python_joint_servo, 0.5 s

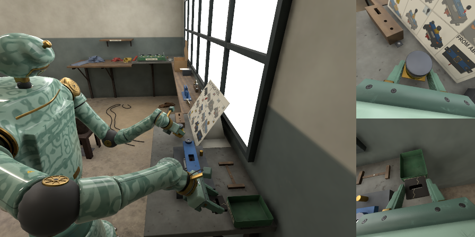R joints 104 35 -118 86 -152 50 68, 702 -219 87, 76 1 -65, 2 -100 1, 54. L joints 37 -4 -6 94 111 109 4, 614 292 50, 52 49 -70, 67 -74 -2, 54. Torso joints 297. Base. Camera 545 -629 615, 6 88 -46, 100 -7 0
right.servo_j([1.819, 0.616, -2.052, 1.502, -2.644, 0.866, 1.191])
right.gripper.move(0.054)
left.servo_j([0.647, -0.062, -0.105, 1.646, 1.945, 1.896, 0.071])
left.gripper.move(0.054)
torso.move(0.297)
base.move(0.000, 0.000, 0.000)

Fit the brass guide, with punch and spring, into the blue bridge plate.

right.servo_j([1.818, 0.619, -2.052, 1.507, -2.652, 0.867, 1.196])
right.gripper.move(0.043)
left.servo_j([0.790, -0.172, -0.187, 1.710, 1.862, 2.135, -0.284])
left.gripper.move(0.043)
torso.move(0.299)
